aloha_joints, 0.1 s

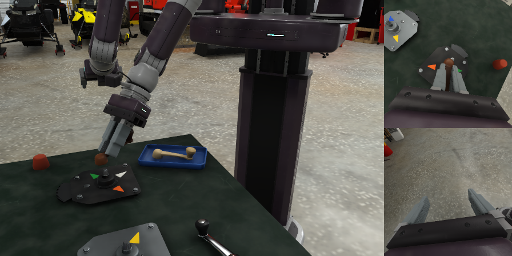R joints 20 32 69 62 119 -61 163, 274 -452 140, -51 -63 -58, -77 64 -2, 94. L joints -45 70 21 57 -94 23 -57, 542 -171 83, 63 -8 -77, -15 -99 -2, 16. Torso joints 778. Camera 997 301 400, -80 -46 -39, -50 87 1
[-0.785, 1.219, 0.373, 0.993, -1.639, 0.399, -0.994, 0.17, 0.357, 0.565, 1.201, 1.075, 2.070, -1.068, 2.843, 1.00, 0.778]

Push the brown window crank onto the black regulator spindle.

[-0.785, 1.225, 0.382, 0.980, -1.652, 0.398, -0.979, 0.00, 0.357, 0.565, 1.201, 1.074, 2.070, -1.068, 2.843, 1.00, 0.778]
